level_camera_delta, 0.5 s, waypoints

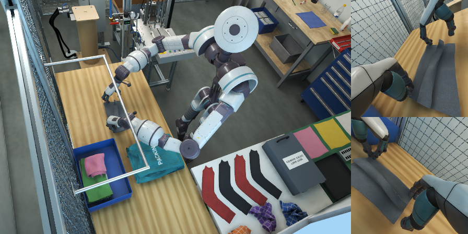R -180 1615 1184, 12 99 7, -82 14 -56, 71, tips 21 13 154, 30 103 154, 5 104 155. L -140 1624 928, 0 100 0, 92 0 -39, 0, tips 21 -52 152, 29 -64 154, 6 -61 153. Base. Camera 1669, 16 82 55, 98 -19 0

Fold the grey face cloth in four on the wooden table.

R500500500500500500501t500499500i500500501m500500500 L500511500t501501500i501501500m500498502 B500500500
